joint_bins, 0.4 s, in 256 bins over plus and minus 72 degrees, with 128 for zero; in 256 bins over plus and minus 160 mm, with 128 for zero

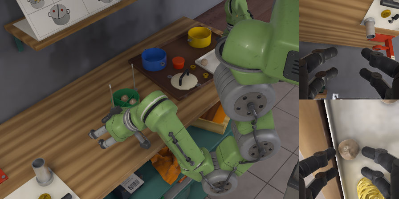R joints 45 -13 61 59 128 137 108, 377 -488 45, 0 0 -100, 91 -42 0, 38, tips 18 -27 146, 18 27 146, -18 27 147, -18 -27 146. L joints 38 -17 35 138 151 145 17, 421 320 277, 75 1 -67, -2 100 0, 35, tips 18 26 147, 18 -26 146, -18 -26 146, -18 26 146. Torso joints 740. Base. Camera -103 784 997, 45 -59 -67, -83 -56 -6

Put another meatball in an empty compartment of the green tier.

128 128 128 128 128 128 128 56 128 134 128 128 122 128 128 122 128 128 134 128 128 128 128 128 128 128 128 73 128 128 128 128 128 128 128 128 128 128 128 128 128 128 128 128
